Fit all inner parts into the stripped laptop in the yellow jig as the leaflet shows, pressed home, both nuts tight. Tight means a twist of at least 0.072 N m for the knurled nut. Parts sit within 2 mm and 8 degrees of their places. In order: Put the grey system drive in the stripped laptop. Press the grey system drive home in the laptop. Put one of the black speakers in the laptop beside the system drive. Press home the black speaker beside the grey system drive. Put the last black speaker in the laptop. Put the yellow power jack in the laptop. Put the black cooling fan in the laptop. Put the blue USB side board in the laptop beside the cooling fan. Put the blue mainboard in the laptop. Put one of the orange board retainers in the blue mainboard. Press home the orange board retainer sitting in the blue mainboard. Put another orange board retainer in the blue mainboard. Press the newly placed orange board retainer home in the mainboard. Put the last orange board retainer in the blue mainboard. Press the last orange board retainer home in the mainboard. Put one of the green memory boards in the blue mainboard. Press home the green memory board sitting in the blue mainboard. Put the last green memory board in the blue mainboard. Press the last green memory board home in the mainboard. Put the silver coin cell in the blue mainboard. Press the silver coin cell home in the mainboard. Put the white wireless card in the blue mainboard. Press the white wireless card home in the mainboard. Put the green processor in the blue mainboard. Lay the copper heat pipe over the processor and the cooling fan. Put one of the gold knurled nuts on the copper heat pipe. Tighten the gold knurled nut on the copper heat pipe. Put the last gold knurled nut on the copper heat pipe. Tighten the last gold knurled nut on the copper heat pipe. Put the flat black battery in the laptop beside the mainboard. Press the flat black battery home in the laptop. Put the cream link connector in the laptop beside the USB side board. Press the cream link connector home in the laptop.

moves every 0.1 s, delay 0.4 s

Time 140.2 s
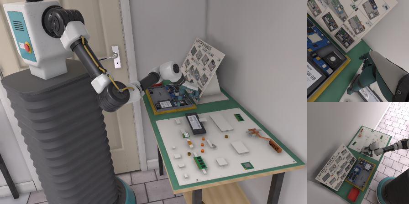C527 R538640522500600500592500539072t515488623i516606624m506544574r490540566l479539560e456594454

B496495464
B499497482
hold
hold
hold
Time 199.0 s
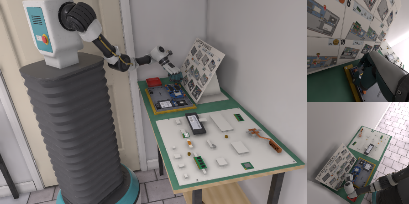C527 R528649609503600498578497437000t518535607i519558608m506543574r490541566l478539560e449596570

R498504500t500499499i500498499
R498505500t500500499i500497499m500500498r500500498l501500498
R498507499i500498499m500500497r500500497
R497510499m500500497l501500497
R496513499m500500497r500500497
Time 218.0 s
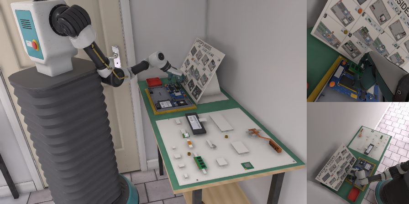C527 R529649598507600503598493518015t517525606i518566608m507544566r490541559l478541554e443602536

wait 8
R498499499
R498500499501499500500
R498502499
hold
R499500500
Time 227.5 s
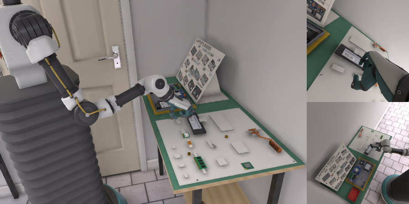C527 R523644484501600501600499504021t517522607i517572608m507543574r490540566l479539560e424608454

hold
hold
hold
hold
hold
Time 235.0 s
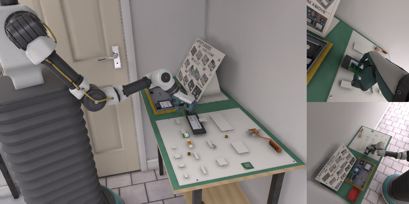C527 R532644510500600500600500497014t518526607i518566608m507545566r490541559l479540554e433600481

R499498507
hold
hold
hold
R498499500500501500500 B502503504
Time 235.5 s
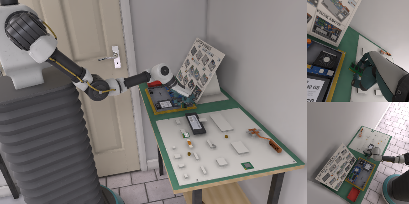C527 R531644522500600500600500494014t518526607i518566608m507545566r490541559l479540554e434596490

B509512517
B519525534
B527536548
R501500508 B531543557
B531544558
B528539552
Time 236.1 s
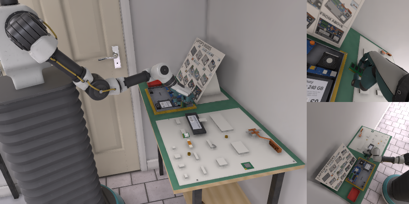C527 R530644530500600501600500497014t518526607i518566608m507545566r490541559l479540554e434596500

B522530541
B512516524
hold
hold
hold
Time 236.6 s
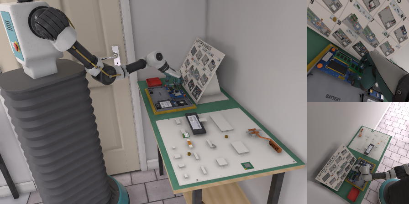C527 R521644591500600499599500517014t518526607i518566608m507545566r490541559l479540554e433596538

hold
Rt498502499i500496498
hold
hold
hold
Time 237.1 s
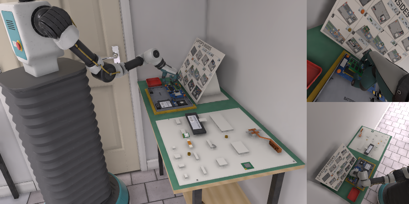C527 R520644595500600501598500519014t518526607i518566608m507545566r490541559l479540554e433596540

hold
hold
hold
hold
hold
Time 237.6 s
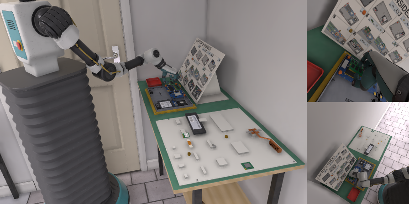C527 R519644596500600500598500519014t517526607i517566608m507545566r490541559l479540554e433596540

hold
R498501500501500499500
R497505499502499497500
R496510499504498496500
R496512499504498496500
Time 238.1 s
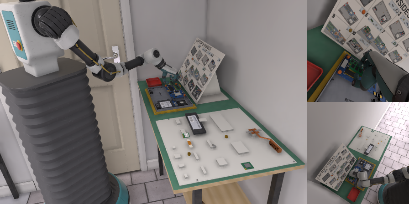C527 R520644596500600500598500519014t517526607i517566608m507545566r490541559l479540554e433596540

R497509499503499496500
R497506499503499497500
hold
hold
hold
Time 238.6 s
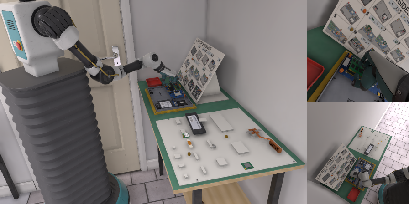C527 R519649596505600505598494521014t517526607i517566608m507545566r490541559l479540554e430599537

hold
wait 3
R499500499500500499500
R499502499500500498500
R499503499
R499502500
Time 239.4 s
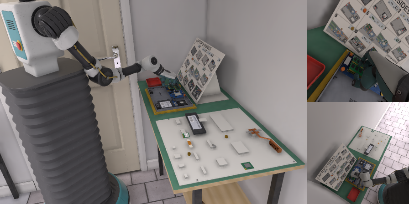C527 R519650596507599508597491522014t517526607i517566608m507545566r490541559l479540554e429600536

hold
Rt500501499i501497498
Rt500501500i500499500
Rt500499500i500501500
Rt499496500i499503500
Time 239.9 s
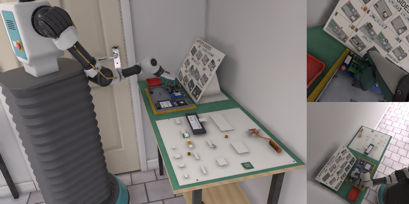C527 R519652596508599508597490522014t517526607i517566608m507545566r490541559l479540554e429600535

Rt499495501i499505500
Rt500497500m500500502r500500501l500500501
Rm500499505r500500503l500500502
Ri500501499m500500505r500500504
Rm500499505
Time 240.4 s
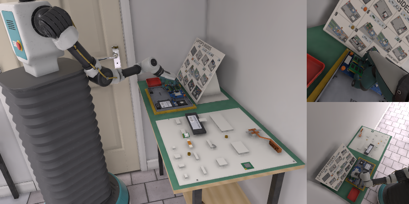C527 R519652596509599508597490522019t516523607i517569608m507545566r490541559l479540554e429600535

Rr500500502l500500502
Rm500500503r500500502
Rr500500502
Rl500500502
Rr500499501
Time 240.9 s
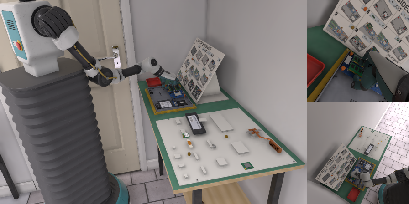C527 R519652596509599508597490522021t517522607i517572607m507543573r490541563l478540557e429600535

Rr500499501
Rl501499501
Rr500500501
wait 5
R499496500
R499493500
R498493500
R498494500t501506499i501494500
R499496499496501504500t500512499i501488500
R500497498493501508500t500510500i501491501
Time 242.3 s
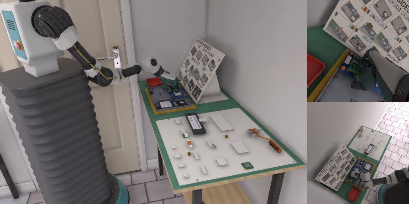C527 R519651596509599508597490522021t517522607i517572607m507544574r490540566l479539560e429600535

R500498498494500506500t500501499i500500499m500500499r500500499l500500499
Rt500497500i500497500m499500500r500499500l500499500
R498499499500500501500t500499500i500498499r500499500l501500500
Rt500497500i501495499m500500499r500500499l500500499
R499500500t500501500i500498500m500500501r500501500l500501500
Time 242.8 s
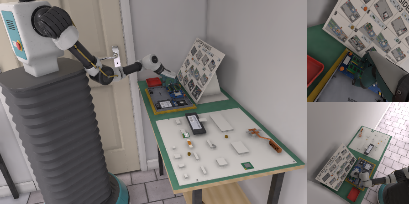C527 R519650595502600501598498521006t517532606i518562608m507544574r490540566l479539560e432598538

R499502500i500499500
R499504500t500504499i500499499m500500499r500500499l500500499
R499505500t500504500i500500501m500500501r500500501l500499501
R499505500t500502499i500498499m500500499r500500499l501500500
R498507500t500502501i500500501m500500501r500500501l501500501
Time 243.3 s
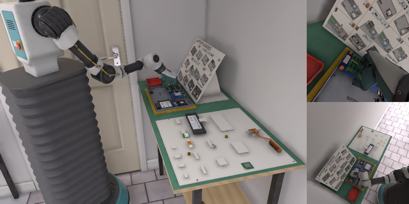C527 R518651595500600501598500521008t517529606i518560607m506544574r490540565l478539559e432598538

R497511499t500501500i500499500
R496514499t501502500i500499500m500500497r500500498l500500498
R496518498r500500497
R496521498l500500497
R495523498m500500497r500500497l500500498
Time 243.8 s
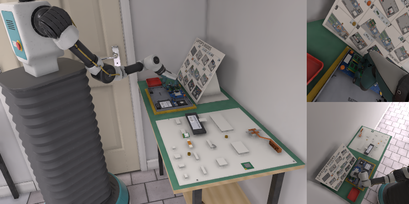C527 R519652595502600501598498521003t517533605i518559606m506543574r490540566l479539559e433598538

R494524498m500500497r500500497l501500498
Rm500500497l500501498
hold
Rm500501498r500501498l500501498
hold
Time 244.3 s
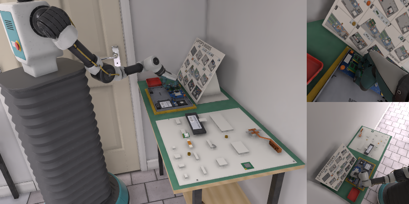C527 R519653595503600502598497521000t518536602i519558604m506544570r490540562l479539556e433597538

hold
R493516498t500498504r500501500
R493507498t500497504i499502504m500500502r500500501l500500501
R494493497t500496504i499503504m500499505r500500503l501498503
R494479495498501501500t499489504i498509504m500500504r500499504l500499506
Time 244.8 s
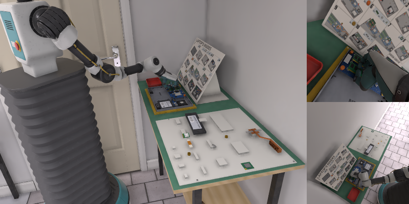C527 R519654595503600503598496521000t518537601i519557603m506545566r490541559l479541553e434597538

R498472488499505500500t499485502i498516502m500501504
R502475478500510500500t499488501m500500502
R506486463500515500500t499492501i499508500m500499503r500500502l500500501
R509495453500520500500t500497500
R511499447500523501500r500500502
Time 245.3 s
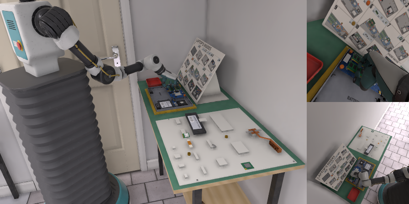C527 R518648593501600500598499520009t517530606i518563607m506544570r490541563l479539558e431599537

R511499446500524501500m500500501
R511498444500524500500
R511498444499524500500
R511498446499524500500
R511499445500524500500
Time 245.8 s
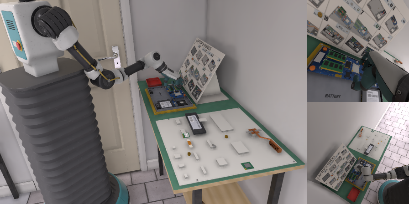C527 R524644571500600501599500487024t517520607i516574608m506543574r490540565l478539559e434603525

R511499445500524500500
R511498445499524500500
R510498445499524500500
R510498445500524500500
R510498448500523501500
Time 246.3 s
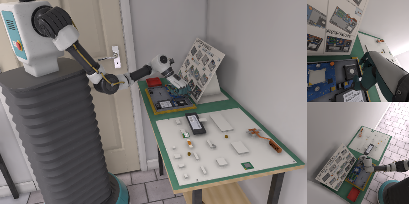C527 R531644541501600501583500445024t517520606i516574608m506543574r490540565l478539559e442603511

R509498454500520501500
R508498461499517500500
R506498470499513500500
R503498479500509500500
R501498488500505500500
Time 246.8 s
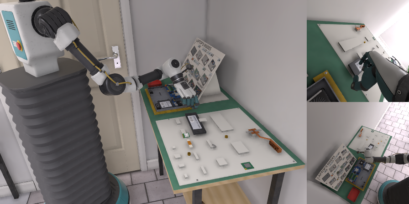C527 R538644513500600501552501415024t517520606i516574608m506543574r490540565l478539559e452597498

R500498495
R499498499500501500500
R499498500
hold
hold
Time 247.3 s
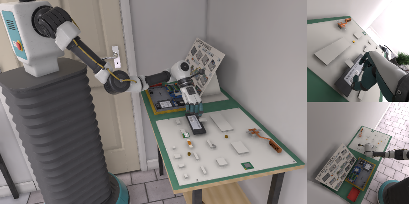C527 R541644500500600501535500406024t517520606i516574608m506543574r490540565l478539559e456595495

hold
B500497497
B501489489
B502477479
B502467470
B502461464
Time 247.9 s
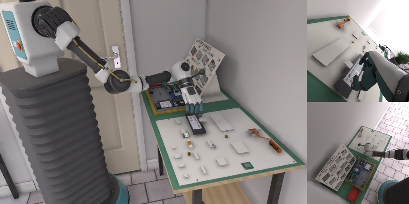C527 R542644500500600501535501406024t517520606i516574608m506543574r490540565l478539559e456594495

B502459462
B502463466
B502470472
B502481481
hold
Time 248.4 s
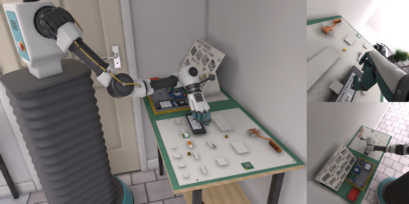C527 R549645472500600501525501403024t517520606i516574608m506543574r490540565l478539559e465594474

hold
hold
hold
R501500497500500500500
hold
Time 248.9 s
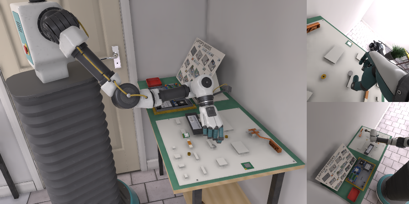C527 R553644452500600501518501402024t517520606i516574608m506543574r490540565l478539559e467595462

R500499499
hold
hold
hold
hold
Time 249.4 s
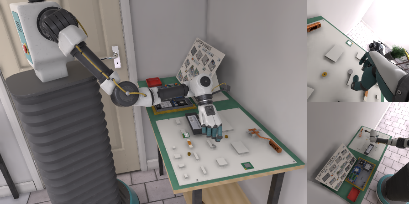C527 R553645452500600501518501402024t517520606i516574608m506543574r490540565l478539559e468594463

hold
hold
hold
R500504498499500500500
R501510497498500500500
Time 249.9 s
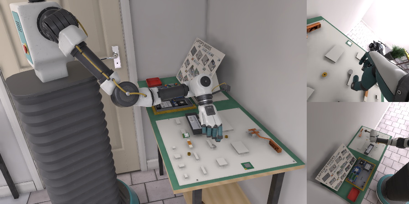C527 R553644452500600500518500402024t517520606i516574608m506543574r490540565l478539559e468594463

R500513497498500500500
R500510497
R500505498499500499500
hold
hold
hold
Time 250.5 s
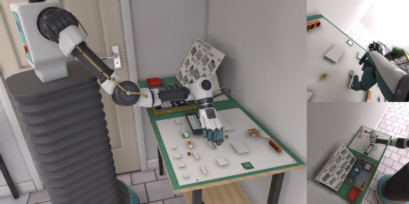C527 R554649451500600498518498402024t517520606i516574608m506543574r490540565l478539559e468594465

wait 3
R499503501
R499508501
R499511502
R499512502
R499510500
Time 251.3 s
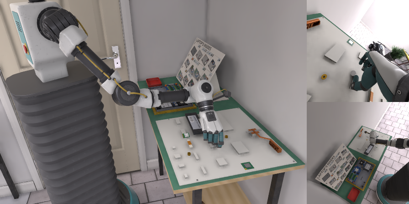C527 R554650451501600498518498402024t517520606i516574608m506543574r490540565l478539559e468594465

R499505497
R499501493
R500500489
R500499487
R500498488t498500500
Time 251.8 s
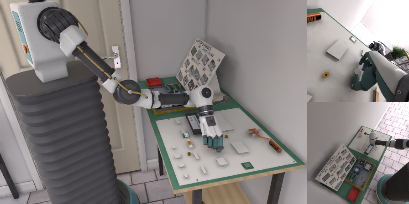C527 R554657451501600498518498402024t517520606i516574608m506543574r490540565l478539559e469594468

R499497492
R498495496
R498488499
R498481501
R499476501
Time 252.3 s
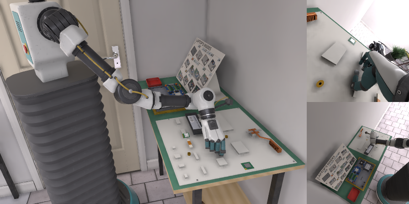C527 R555657445501600498518498402025t518519607i516574608m506543574r490540565l478539559e470593466

R499475501
R499479500
R499486501
R499493501500500501500
hold
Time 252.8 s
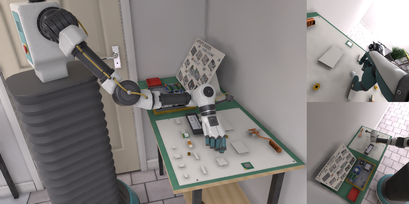C527 R555649445501600498518498402025t516519607i516574608m506543574r490540565l478539559e469593461

R499498500
hold
hold
hold
hold
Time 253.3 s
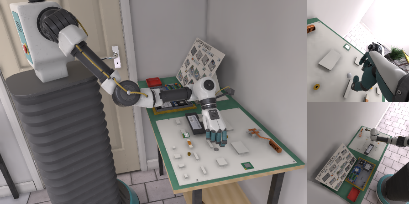C527 R555645445500600498518498402025t516519607i516574608m506543574r490540565l478539559e469593460

R499504504499500499500t501504500i501495500
R499509507498500499500
R499510509t501504500i501495500
R499508508498500500500i500497500
R499504504t500502500
Rt500503500
Rt500500499i500498499m500500499
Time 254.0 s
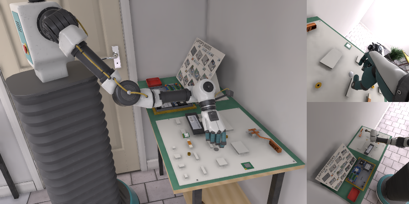C527 R555649447501600496518496402019t517523607i517570608m506543574r490540565l478539559e469593464

R499498500t500501499i500496499m500500497r500500498l501500498
Ri500499500m499500500r500500501l501500500
Rt500503499i500498499m500500499r500500499l500500499
Rt501501501i500502501m500500502r500500502l500500501
hold
